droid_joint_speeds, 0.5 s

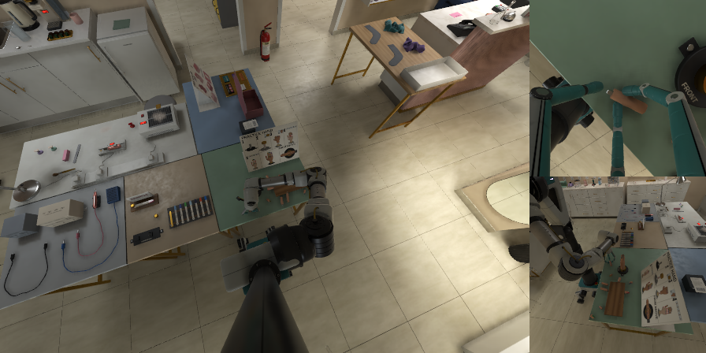R joints 48 34 -88 107 -129 75 -35, 321 -24 33, 1 8 -100, 36 -93 -7, 27, tips 0 -31 200, 13 7 200, -12 7 200. Torso joints 520. Base. Camera 32 -24 1241, 37 -13 -92, -34 -94 0

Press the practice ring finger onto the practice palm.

[-0.47, 0.59, 0.17, -0.09, 0.98, -1.47, -0.77, 0.93, 0.000, 0.000, 0.000, 0.000, 0.000, 0.000, 0.000, 0.000, 0.000, 0.000, 0.000, 0.000, 0.000]
